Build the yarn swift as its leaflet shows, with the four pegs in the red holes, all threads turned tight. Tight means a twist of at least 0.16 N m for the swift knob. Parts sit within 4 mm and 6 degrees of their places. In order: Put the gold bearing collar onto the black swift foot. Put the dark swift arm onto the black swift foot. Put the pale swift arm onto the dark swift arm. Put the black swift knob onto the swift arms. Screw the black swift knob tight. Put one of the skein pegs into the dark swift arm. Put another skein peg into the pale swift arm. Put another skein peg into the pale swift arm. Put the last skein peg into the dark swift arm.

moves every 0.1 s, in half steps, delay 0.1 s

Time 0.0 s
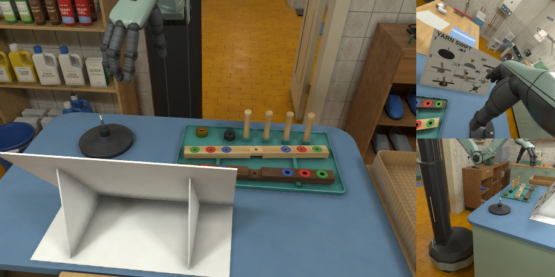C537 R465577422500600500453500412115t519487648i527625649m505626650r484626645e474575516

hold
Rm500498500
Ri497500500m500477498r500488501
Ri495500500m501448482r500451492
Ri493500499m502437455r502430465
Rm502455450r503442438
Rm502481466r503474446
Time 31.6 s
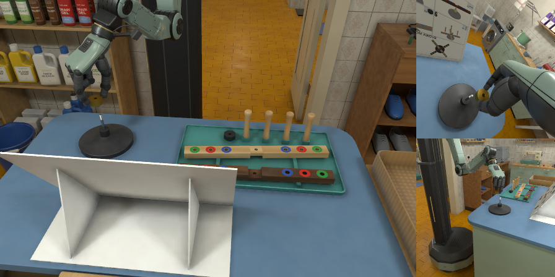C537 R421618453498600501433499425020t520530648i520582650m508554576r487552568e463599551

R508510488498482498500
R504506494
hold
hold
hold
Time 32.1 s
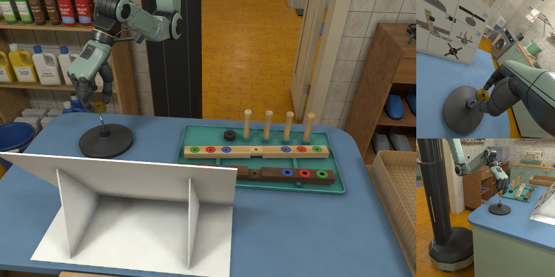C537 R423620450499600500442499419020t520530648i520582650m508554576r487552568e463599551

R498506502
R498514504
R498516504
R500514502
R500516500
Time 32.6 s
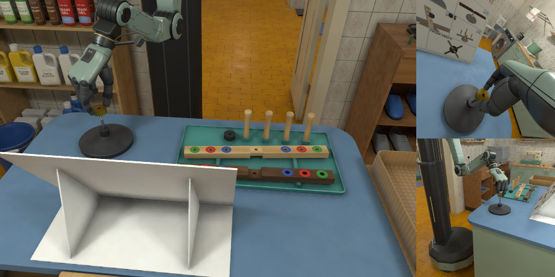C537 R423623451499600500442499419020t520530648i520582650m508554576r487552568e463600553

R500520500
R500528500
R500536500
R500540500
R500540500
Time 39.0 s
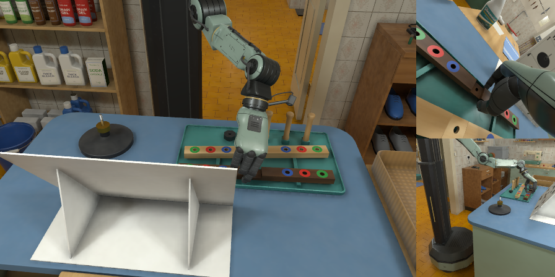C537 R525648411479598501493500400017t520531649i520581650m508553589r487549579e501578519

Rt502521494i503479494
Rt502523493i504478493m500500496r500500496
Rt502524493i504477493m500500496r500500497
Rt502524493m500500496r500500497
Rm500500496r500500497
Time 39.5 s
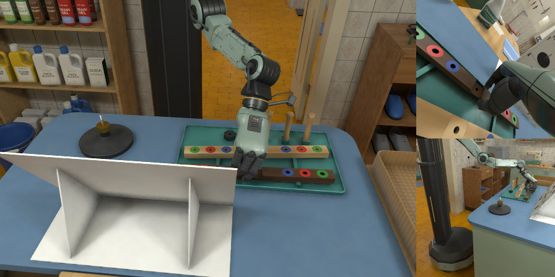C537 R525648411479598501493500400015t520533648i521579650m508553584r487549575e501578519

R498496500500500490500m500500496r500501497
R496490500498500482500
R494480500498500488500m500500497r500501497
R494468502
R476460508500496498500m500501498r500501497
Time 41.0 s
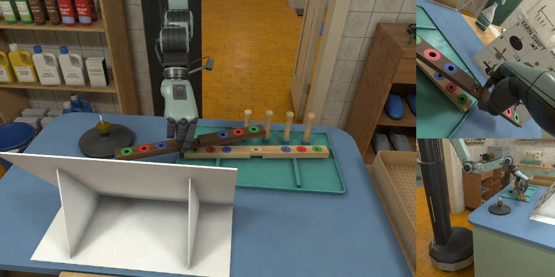C537 R478634427489599496525499403015t519533648i521580650m509554576r487551568e472596541

R400478533502476500500
R402474533502478500500t504524493m500500499r500501500
R402470533502478500500
R402464531502478500500
R402464531502480500500
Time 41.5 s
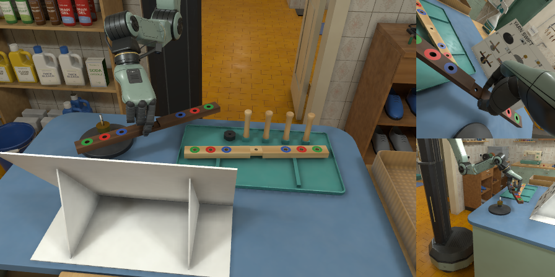C537 R453628435490599494544499410015t520533648i521580650m509554576r487552568e463596543

R402466533502480500500
R402468533502482500500
R404476531502484500500
R412488527502488500500
R442510517502492500500
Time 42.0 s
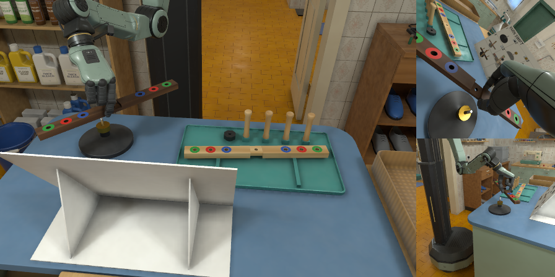C537 R426619444491599492560499420015t520533648i521580650m509554575r487552568e449592540

R474524510
R492518504502498502500
hold
R500500500
hold
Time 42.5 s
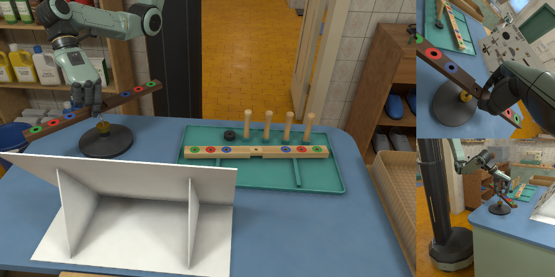C537 R418622447491599492564500423015t520533648i521580650m509554575r487552568e445591540

R500500500
R500506502498502502500
R498512502498504504500
R498514502498504504500
R500514502
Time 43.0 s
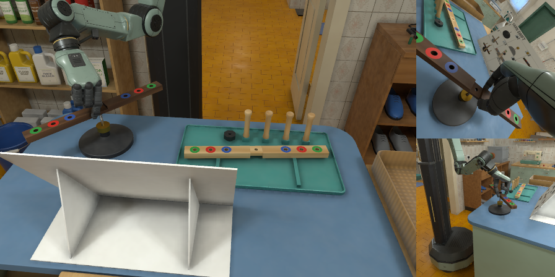C537 R418624447489599491563500422015t520533648i521580650m509554575r487552568e446592541

R500514500
R500510500
R500504500
hold
hold
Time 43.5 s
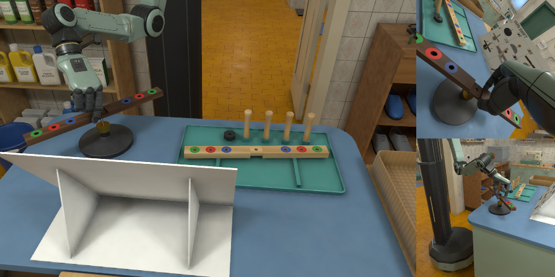C537 R417627447488599491562500422015t520533648i521580650m509554575r487552568e447593542

R502512500
R502524500
R500528502
R500524502
R500520500
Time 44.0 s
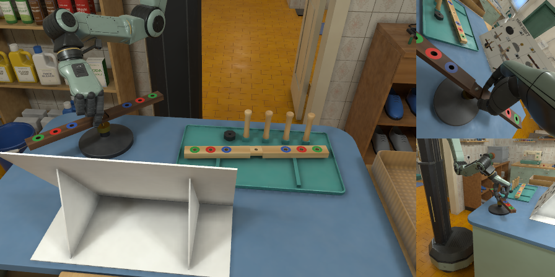C537 R417632447488599491562500422015t520533648i521580650m509554575r487552568e448593543

R500516500
R500510500
hold
hold
Rt503518496i502482495
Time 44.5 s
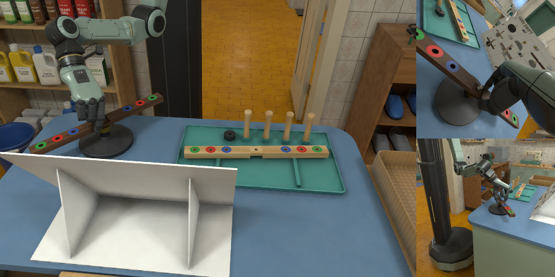C537 R417635447488599491562500422015t520533648i521580650m509554575r487552568e448594543

Rt501506499i501494499
R500500500t500499500i500501500
hold
hold
Rt500499500i500501500
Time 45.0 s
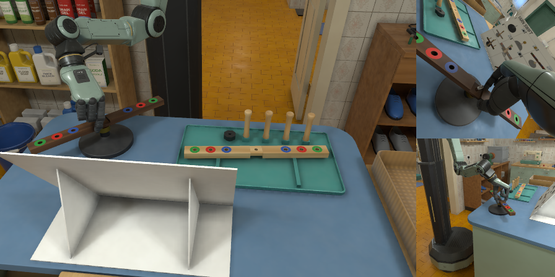C537 R417635447488599491562500422018t520531648i521582650m509554575r487552568e448594543

Rt500497500i500503500
Rt500493500i500507500m500499504r500499503
Rt500492500i499507500m500499507r500499506
Rt500495500i499504500m500500507r500499506
Rt499498500m499500507r500499506
Rm499500507r500498505
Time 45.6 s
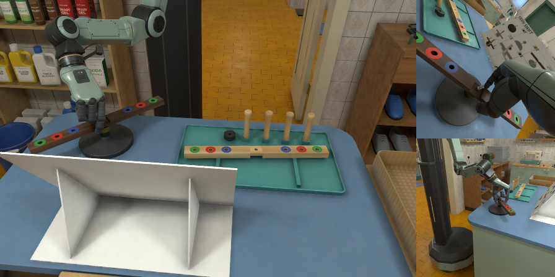C537 R417635447488599491562500422029t520523648i520589650m509553582r487551573e448594543

Rr500498505
hold
R502494500m500500502
R502476500
R504458500m500500501
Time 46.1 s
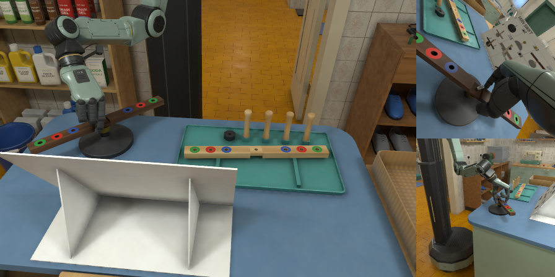C537 R417635447488599491562500422029t519523648i520589650m508553589r487548580e448594543

R520444498502502498500
R544442495504506496500
R578468487504512494500
R606498486504516492500
R618516484506518492500
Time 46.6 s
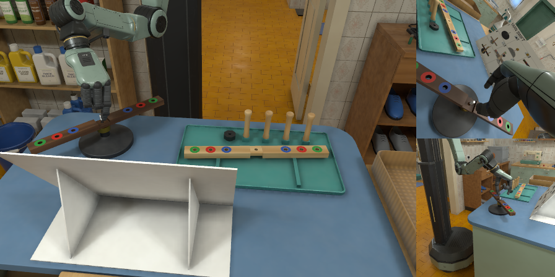C537 R427623446490599493558500419029t519523648i520589650m508553590r487548580e451594542

R616524484506520490500
R614526484504522490500
R614524486504522488500
R614518486504522488500
R616516484502524488500
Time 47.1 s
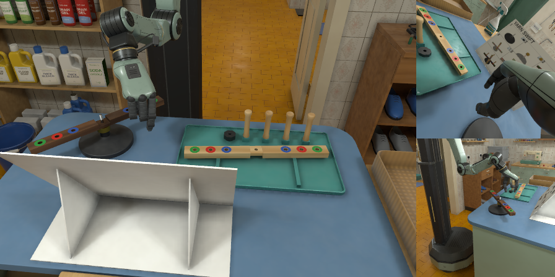C537 R463629441500600501539501408029t519523648i520589650m508553590r487548580e466598546

R616512484502524486500
R616508486502522486500
R616504486502522488500
R616502486502522488500
R616502486500520488500
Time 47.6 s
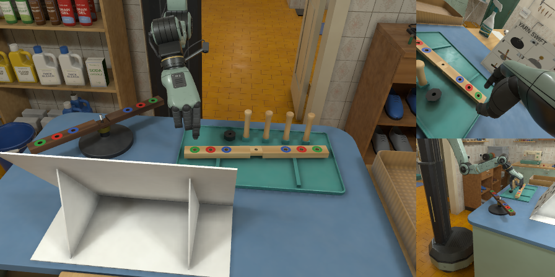C537 R493631437510599503519501402029t519523648i520589650m508553590r487548580e474598547

R614504486498518490500
R602508487498516492500
R584512489500512492500
R554524493500506494500
R526528496498504496500
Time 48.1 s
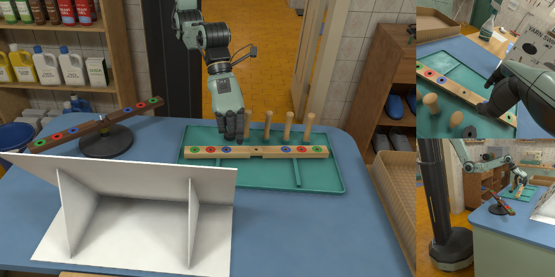C537 R523633433519598501503501400029t519523648i520589650m508553590r487548580e484596543

R508518500
hold
hold
hold
R500516500
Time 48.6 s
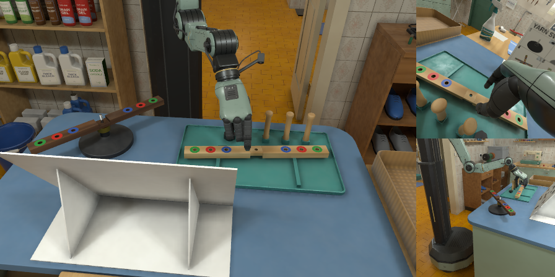C537 R527637433521598500501500400029t519523648i520589650m508553590r487548580e485596544

R500532500
R500540500
R500540500
R500534500
R500522500500500500500
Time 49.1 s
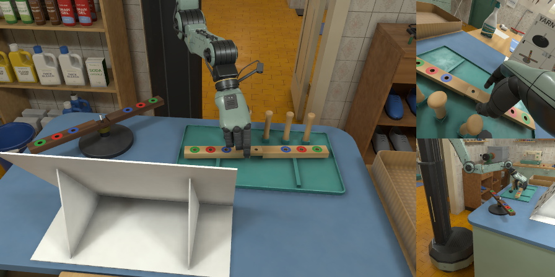C537 R527646432521598500501500400029t519523648i520589650m508553590r487548580e485597545

R500510502
hold
hold
R500500500
Rt500501500i499498500
Rt500505500i500495500
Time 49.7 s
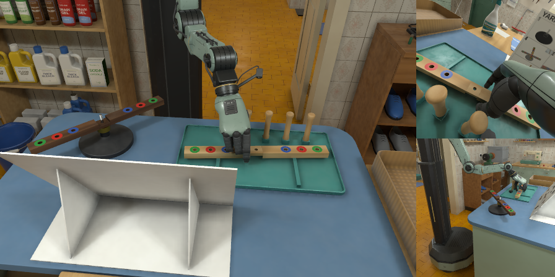C537 R527648433521598500501500400029t519523648i520589650m508553590r487548580e485597545

Rt500508500i500492500
R500500500t500510500i500494500
Rt500503500i500494500
Rt500498500i500498500
Rt501506499i502490498m500500498r500500499
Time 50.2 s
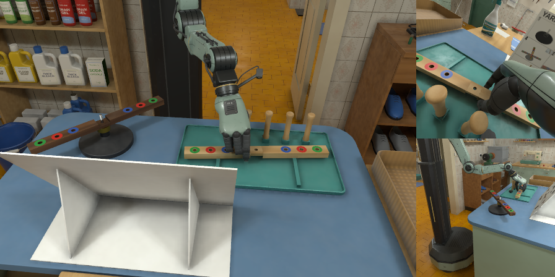C537 R527648433521598500501500400018t519531649i520582650m508553590r487548580e485597545

Rt502517496i503482495m500500496r500500496
Rt502524493i503476492
Rm500500496r500500496
Rt502525493i504476492m500500496r500500497
R500498500500500498500m500500496r500500497
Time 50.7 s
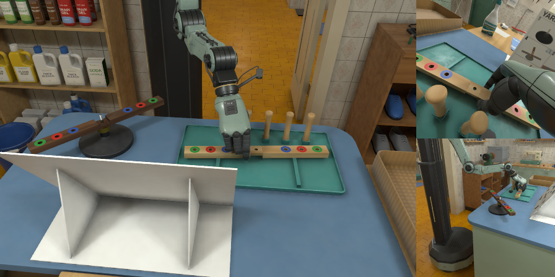C537 R527649433521598500501500400015t519532648i520579650m508553584r487548574e485597545

R498496500500500488500m500500496r500501497
R496492500500500480500m500500496r500501497
R494482500500500484500
R494468500t503524493m500500497r500501497
R482450504500504498500
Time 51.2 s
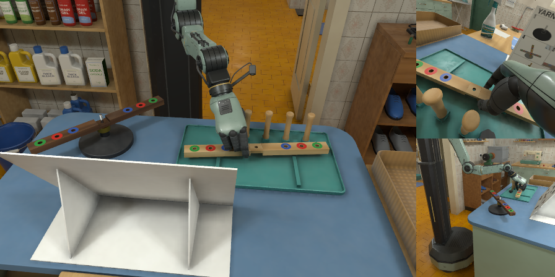C537 R526645433531595500501500400015t519532648i520579650m508553578r487550570e482598546

R462442509500510500500m500501498r500501498
R432448515500516500500
R410456521500518500500m500501499r500502499
R400466525502522500500
R396476525502524500500
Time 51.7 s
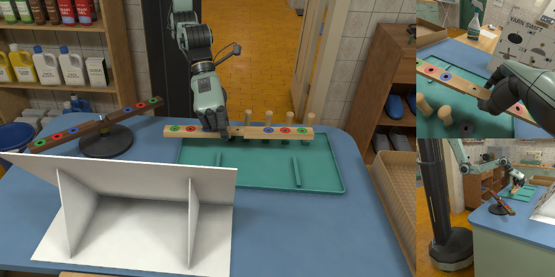C537 R510632436531595496488499401015t519532648i520579650m508554576r487552568e479600551

R396482525500524500500
R396484525500526500500
R396486525502528502500
R394486524502528502500
R394484524500528502500
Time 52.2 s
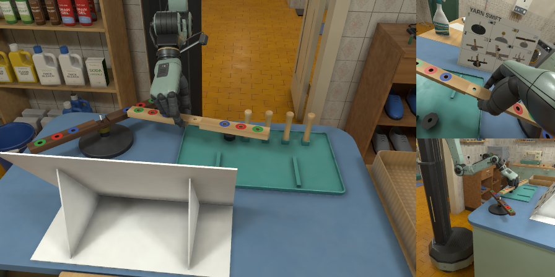C537 R481627443529595488464500407015t519532648i520579650m508554576r487552567e473602560

R396484525500528500500
R396484527502528500500
R396482525502528502500
R396482525502528502500
R396482525500526502500
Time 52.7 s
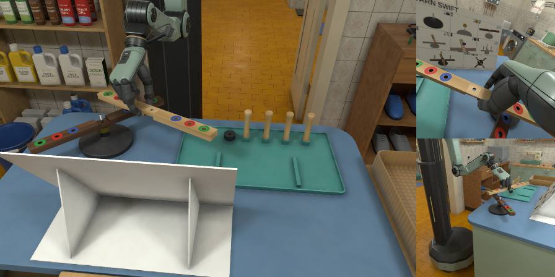C537 R449622450525595481439500421015t519532648i520579650m508554576r487552567e469603565

R394482524500524502500
R394484524500524502500
R400490525500520500500
R410500521502516500500
R440516515502512502500
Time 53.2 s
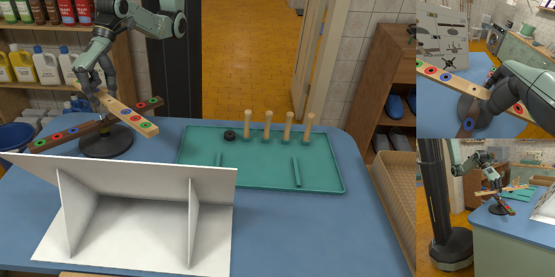C537 R423619456522595476425500433015t519532648i520579650m508554576r487552567e465602564

R470528508
R490520502500504502500t504524493
R500506500
hold
hold
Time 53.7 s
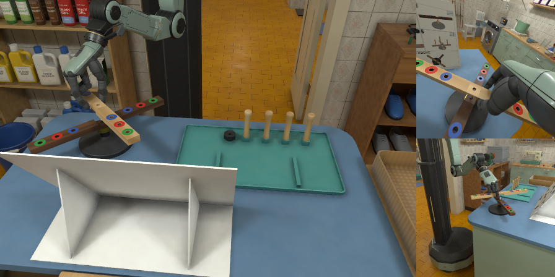C537 R417623458519595476422500437015t519532648i520579650m508554576r487552567e464602564

R500512500502500502500
R502524498506500502500
R502524498
R500518498
R500516502
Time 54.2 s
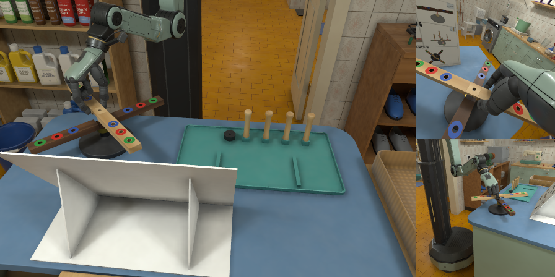C537 R417628457518596479422501437015t519532648i520579650m508554576r487552567e465602564

R500512502
hold
R500500500
hold
hold
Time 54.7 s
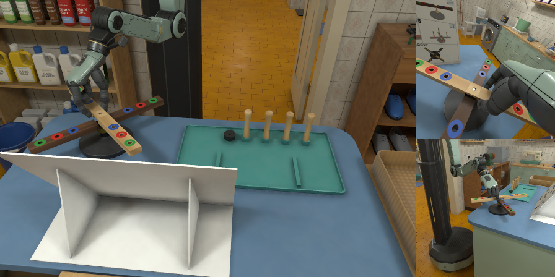C537 R417630458518596479422501437015t519532648i520579650m508554576r487552567e465603565

R500500502
R500504502500502500500
R500506500
R500506500
R500510500
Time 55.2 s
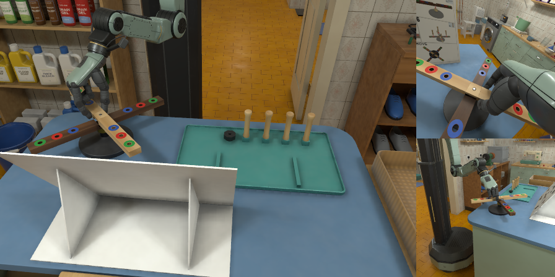C537 R417632458518596479422501438015t519532648i520579650m508554576r487552567e465603565

R500516500
R500518500
R500516502
R500510502
hold
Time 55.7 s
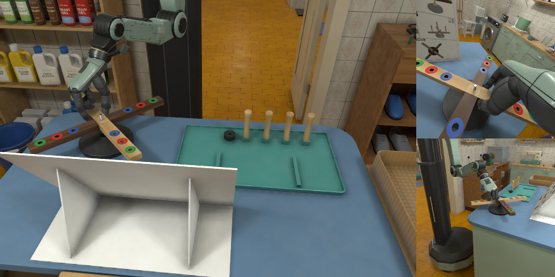C537 R417636458518596479422501438015t520532648i520579650m508554576r487552567e466603566

R500500500
hold
Rt503519495i503482495
Rt501506499i501494499
Rt500499500i500501500
hold
Rt500499500
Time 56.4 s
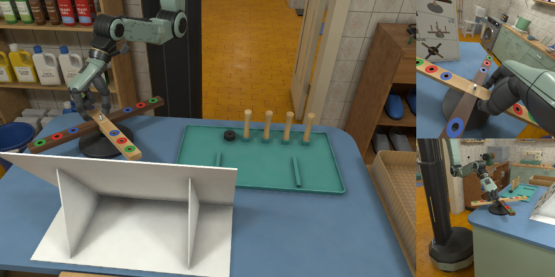C537 R417636458518596478422501438018t520530649i520581650m508554576r487552567e466603566

Ri500501500
Rt500498500i499503500
Rt500493500i499507500m500499504r500498503
Rt500490500i499509500m500500507r500497507
Rt500493500m500500507r500497508
Rm500500507r500499507
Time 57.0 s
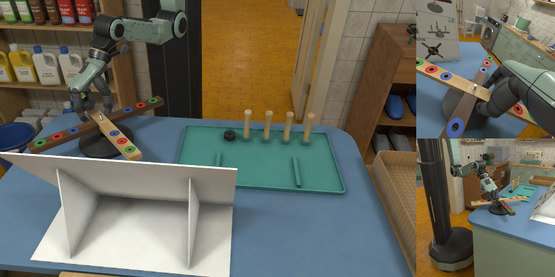C537 R417636458518596478422501438030t519522649i519589650m508553581r487549572e466603567

Rm500499506r500499505
Rm500499505
R500498500m500500502r500500502
R500494500m500500502
R500476500m500500501
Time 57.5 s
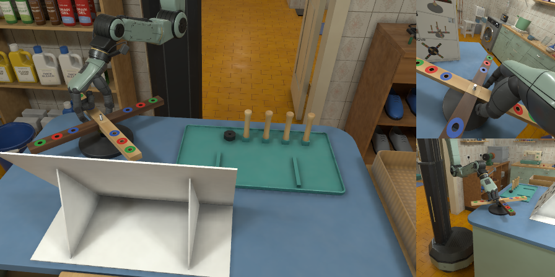C537 R417635458518596478422501438033t519520649i519591650m508553589r487548579e466603566

R504456500500498500500
R524442498502492502500
R550442497504484504500
R586470493506476506500
R612500492508468508500
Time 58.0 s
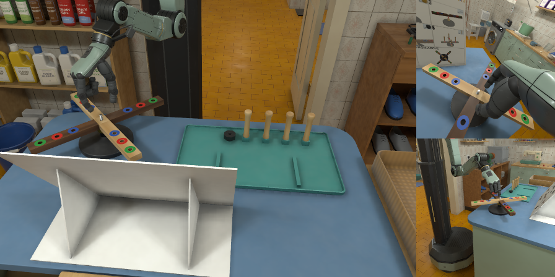C537 R428623457517597482429500430033t519520649i519591650m508552589r487549579e467603565

R624520494510460510500
R624526494510456510500
R624526494508454510500
R626522492506454512500
R628516494506452512500
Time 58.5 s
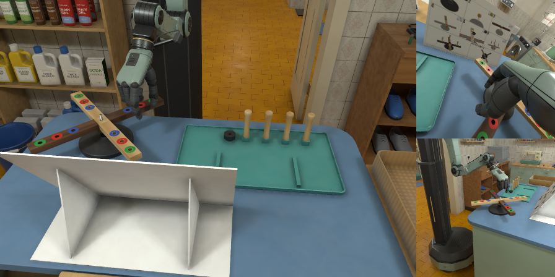C537 R462629456509600496462500407033t519520649i519591650m508552589r487549579e472603567

R628512494504452512500
R628506494502452512500
R628502496502454512500
R628502496500458512500
R626504496500460512500
